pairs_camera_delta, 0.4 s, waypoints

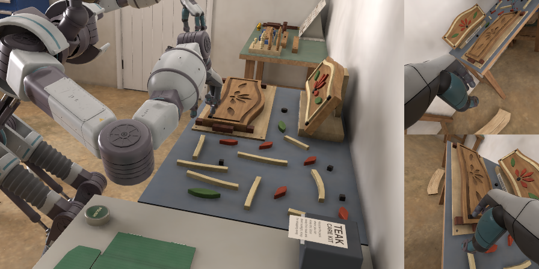R 6 -81 1386, -15 93 34, 67 -16 72, 49, tips 22 11 153, 21 105 155, 8 54 93. L -47 -479 1962, -6 90 44, -79 -31 53, 26, tips 22 -35 153, 30 -81 154, 6 -81 154. Camera 609, 6 -90 -44

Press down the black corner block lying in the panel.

R: position x=-8 y=+1 z=+3 rotation rx=-0.3 ry=-0.2 rz=-0.1 grip=-1 thumb thumb_x=+0 thumb_y=+0 thumb_z=+0 index index_x=+0 index_y=-1 index_z=-1 middle middle_x=+0 middle_y=+0 middle_z=+0 | L: position x=+0 y=+0 z=+0 rotation rx=+0.1 ry=-0.8 rz=-0.3 grip=-1 thumb thumb_x=+0 thumb_y=+0 thumb_z=+0 index index_x=+0 index_y=+1 index_z=-1 middle middle_x=+0 middle_y=+0 middle_z=+0
